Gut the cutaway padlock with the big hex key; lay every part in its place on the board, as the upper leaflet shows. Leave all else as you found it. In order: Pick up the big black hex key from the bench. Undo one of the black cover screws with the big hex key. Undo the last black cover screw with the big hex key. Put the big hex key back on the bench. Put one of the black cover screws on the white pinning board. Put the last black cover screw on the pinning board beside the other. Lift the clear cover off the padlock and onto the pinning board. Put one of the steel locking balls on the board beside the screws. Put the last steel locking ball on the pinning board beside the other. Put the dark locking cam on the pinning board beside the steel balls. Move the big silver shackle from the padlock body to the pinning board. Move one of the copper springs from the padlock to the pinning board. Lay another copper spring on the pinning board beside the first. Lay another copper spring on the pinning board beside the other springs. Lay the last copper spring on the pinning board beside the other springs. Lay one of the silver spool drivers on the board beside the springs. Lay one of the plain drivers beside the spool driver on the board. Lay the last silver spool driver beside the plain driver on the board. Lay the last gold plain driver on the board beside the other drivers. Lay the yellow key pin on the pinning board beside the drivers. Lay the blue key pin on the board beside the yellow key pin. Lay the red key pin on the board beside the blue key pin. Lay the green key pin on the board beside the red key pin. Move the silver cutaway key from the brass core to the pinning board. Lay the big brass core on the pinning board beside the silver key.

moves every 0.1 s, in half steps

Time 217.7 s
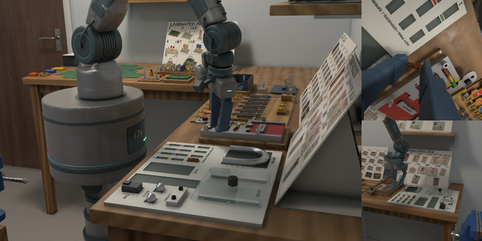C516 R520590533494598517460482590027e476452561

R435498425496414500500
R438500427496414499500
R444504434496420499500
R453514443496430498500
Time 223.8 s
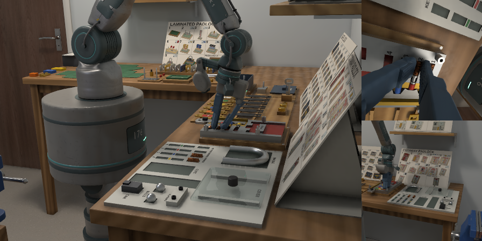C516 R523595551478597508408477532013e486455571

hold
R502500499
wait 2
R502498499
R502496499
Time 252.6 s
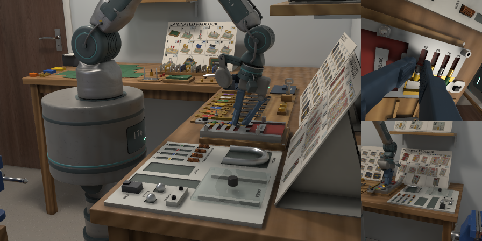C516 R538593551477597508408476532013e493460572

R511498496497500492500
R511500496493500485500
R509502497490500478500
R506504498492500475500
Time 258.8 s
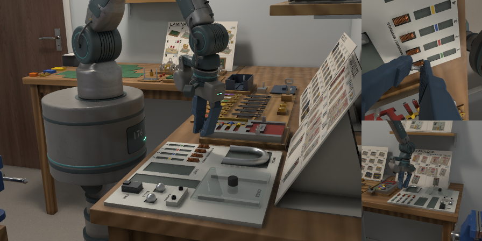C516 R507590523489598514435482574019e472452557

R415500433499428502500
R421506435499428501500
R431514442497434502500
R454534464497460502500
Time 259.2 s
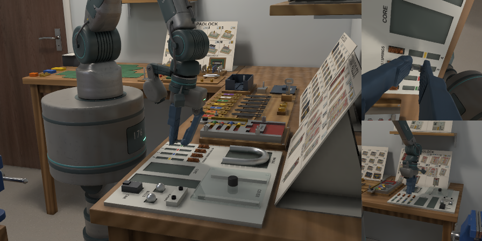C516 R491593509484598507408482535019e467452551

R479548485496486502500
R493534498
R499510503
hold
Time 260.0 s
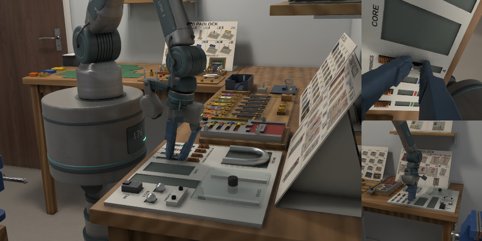C516 R490602508483598506407482533019e469457546

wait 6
R499496503
hold
hold
hold
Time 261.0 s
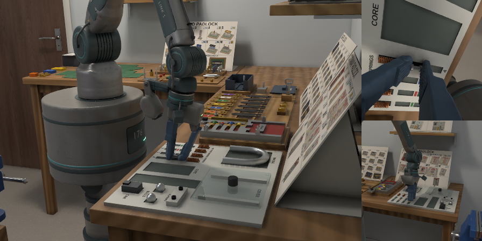C516 R490602508483598506407482533019e470457546

R499498503500500500514
R499498503500500500503
hold
hold
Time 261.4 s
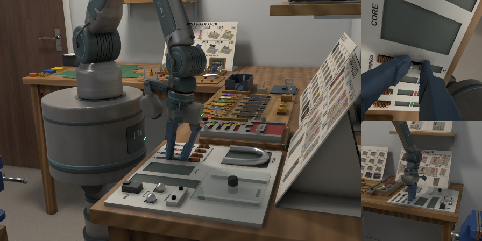C516 R490602508483598506407482533022e470457546

R499492503
R497476503
R497474503
hold
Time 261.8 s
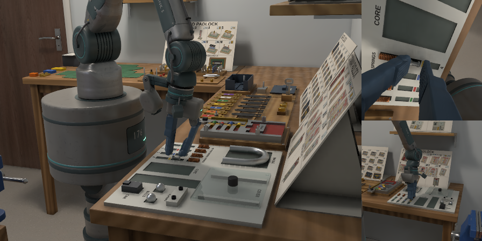C516 R490598509483598506407482533022e468455548

hold
R499498503
hold
hold
R503462508500500500490
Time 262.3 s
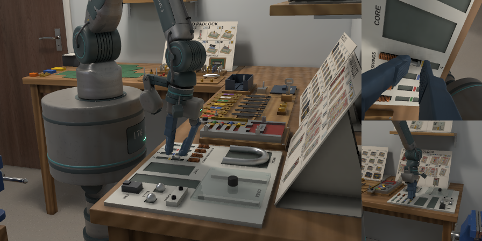C516 R490598509483598506407482533022e468455548

R510430516
R533442541
R557476567501500502500
R570494580
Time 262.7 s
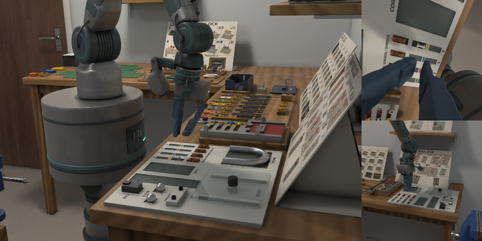C516 R497588517482598506407481533012e468450557

R570496582503500503500
R566496583
R568496582503500501500
R569496584
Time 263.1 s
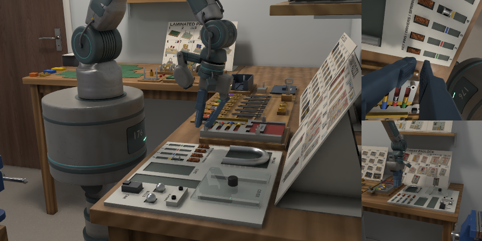C516 R512587534480598506408479532012e476450565

R569498584503500501500
R568500582
R564504577503500501500
R544520555
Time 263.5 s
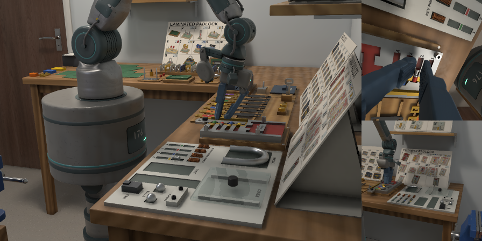C516 R527588551478597507408477532012e484452573

R522534528
R508526510
hold
hold
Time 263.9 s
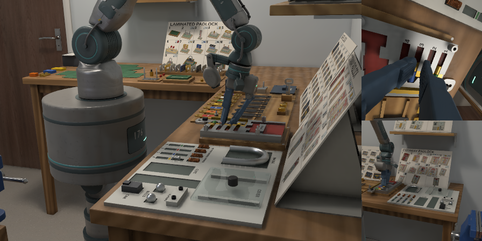C516 R530593555478597507408477532012e489455574

hold
R497506499
R497514497
R497514499
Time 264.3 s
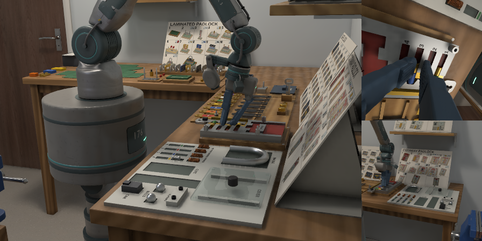C516 R530594554478597508408477532012e489456573

R500508500
R504502499
R508500497
R509500497
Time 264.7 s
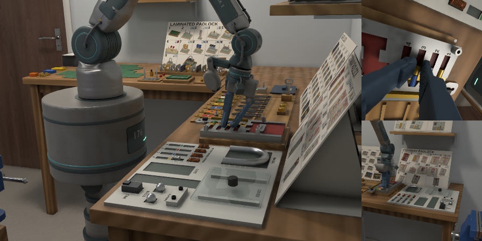C516 R531595554478597508408477532012e490457573

hold
hold
R500498500
R502494499
R502492499
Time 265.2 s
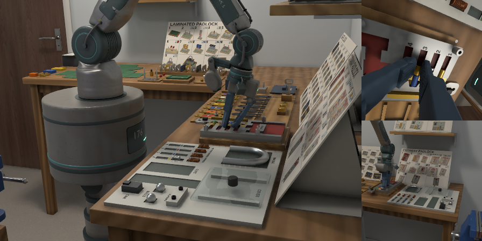C516 R531595554478597508408476532012e491457573

R502490499
R502490499
R504492499
R506492498
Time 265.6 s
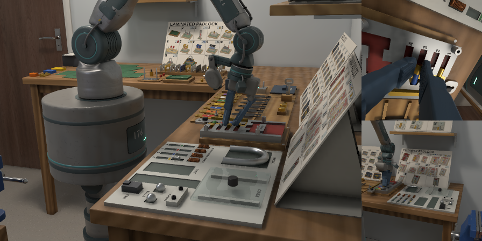C516 R531594553478597508408477532012e490457573

R506494498
R508496497499500498500
R509498497498500494500
R511500496495500485500
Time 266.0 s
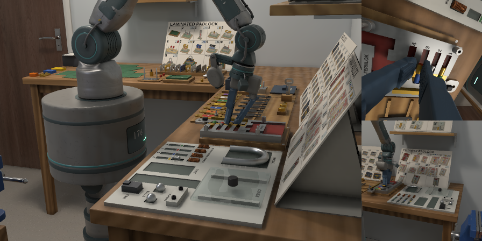C516 R533593553479598507408478532012e490457573

R509502497492500477500
R508502497490500476500
R506502498490500478500
R506502498496500487500
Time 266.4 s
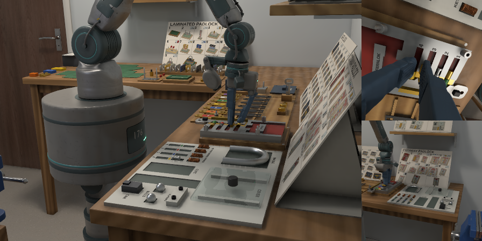C516 R536593552496600501406496533012e485452575

R504502499
hold
R500502500
hold
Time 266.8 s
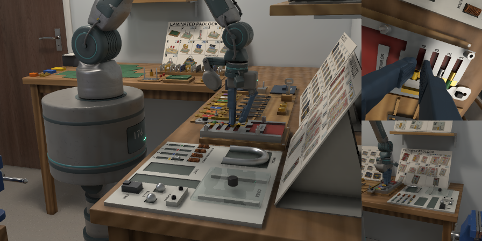C516 R537592552497600501406497533012e485452575

hold
R496498501499500498513
R497494503500506500500
R496488508502536506500
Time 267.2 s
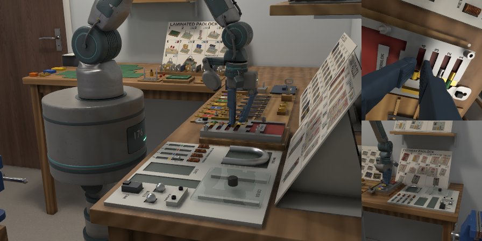C516 R537592552497600501406497534013e484452575

R496484512505570509500
R497488512506594508500
R497494514507604507500
R497498514510608504500
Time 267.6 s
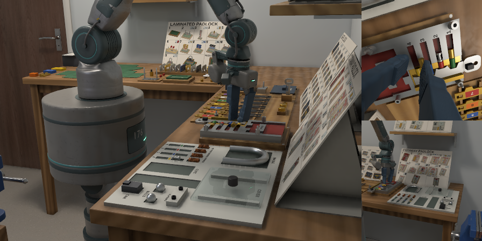C516 R536590554494599508446490584025e484452574

R498500513511608502500
R499500513508608501500
R500498512508602499500
R500498508506564500500
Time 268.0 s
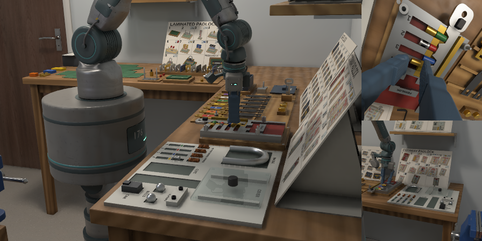C516 R537591557503599516524484596025e482451573

hold
R501498502500502500500
hold
hold
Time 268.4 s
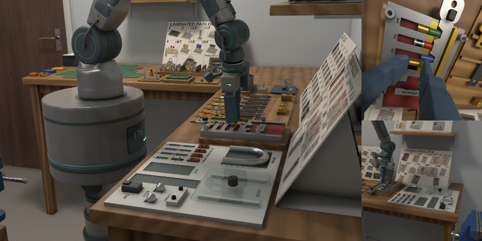C516 R537591557505599516533483593025e481451573

R496510501
R496520501
R494514496
R494502487
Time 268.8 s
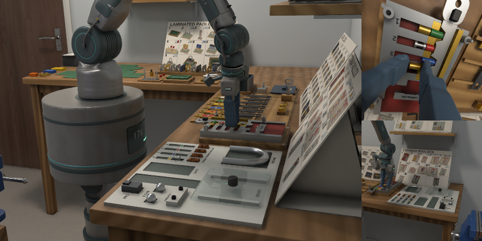C516 R536594557505599517533483593025e483452572

R490496482499500498500
R492498482
R494506489
R497514497
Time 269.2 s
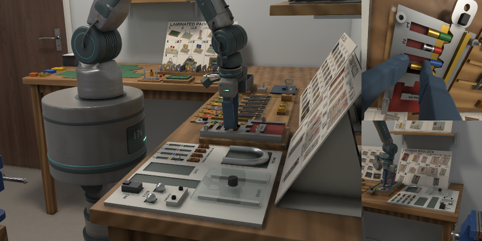C516 R535594553506598517532483593025e483453570

R498510501500500500500
hold
hold
R499500503500500500488
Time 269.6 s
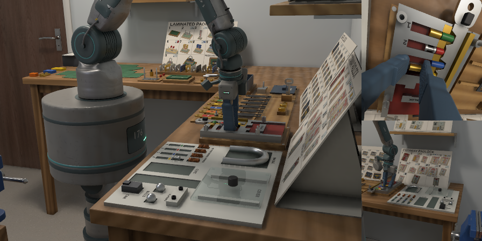C516 R535595553505599516533483593025e483453569

hold
hold
hold
hold
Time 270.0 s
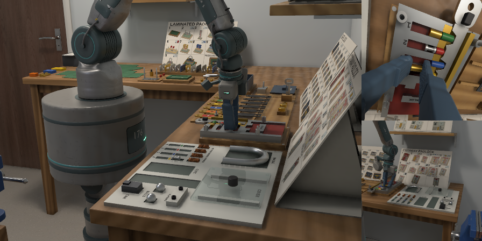C516 R535595553505598516533483593019e483453569

R499500503500500500492
hold
hold
R499484503
R499468503
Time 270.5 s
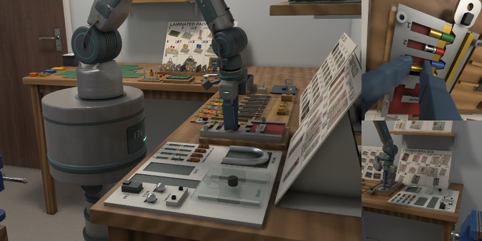C516 R535594553505598516533483593019e483453570

R497472503
hold
hold
hold
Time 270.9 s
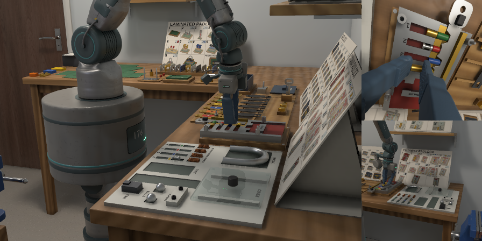C516 R535591553505598516533483593019e481451571

R474490479500474500500
R445482457500444500500
R427486438500426500500
R419496431500416500500
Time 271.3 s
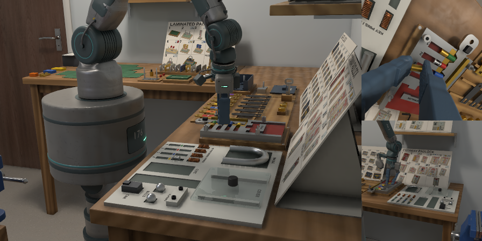C516 R525589545500598518498482598019e477450567

R416502428500412502500
R413502426498410502500
R412502426497410501500
R414502429496410502500
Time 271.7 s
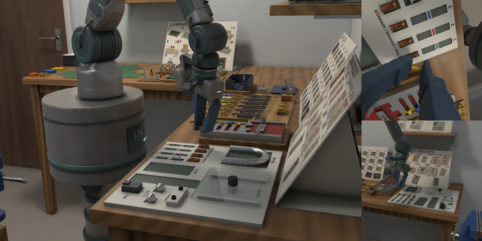C516 R507590529490598515437482576019e471450560

R422506432497414503500
R433514439497422503500
R456534461497452502500
R480548485496482502500
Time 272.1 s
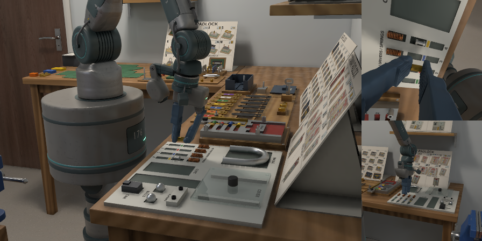C516 R493594517483598507408482534019e468452554

R494534496
R498510501
hold
hold
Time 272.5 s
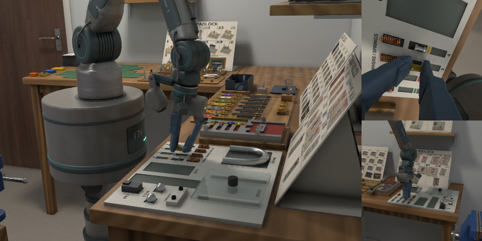C516 R492599516483598506407482532019e470454551

R497508503
R497518505
R497514505
hold
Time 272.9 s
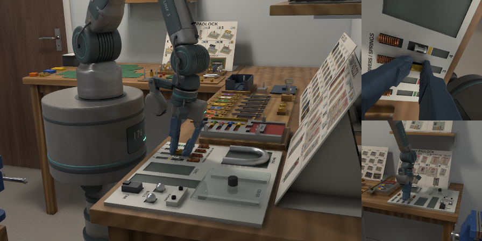C516 R492602516483598506407482532019e472456550

hold
R498498501500500500515
R500498500500500500504
hold
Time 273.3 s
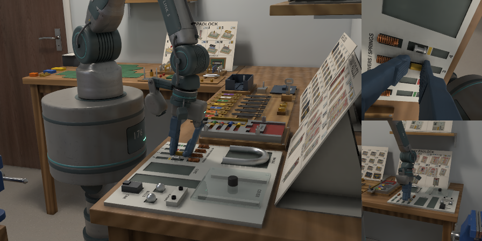C516 R492602516483598506407481532026e471456550

hold
R503500501
R499484503
R495474504
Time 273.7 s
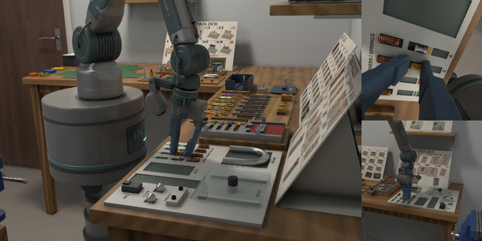C516 R492601516483598506407482532023e471455550

R497480503
R499492503
hold
hold
